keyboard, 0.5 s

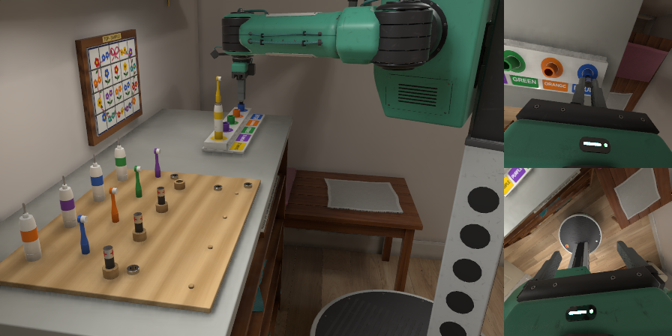R 312 90 1352, 0 100 0, 53 0 85, 110. L -30 347 1511, 0 100 2, 18 -2 98, 12. Base. Camera 426, 1 38 93, 100 -2 0

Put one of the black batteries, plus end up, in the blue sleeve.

L> a1 f12 x12
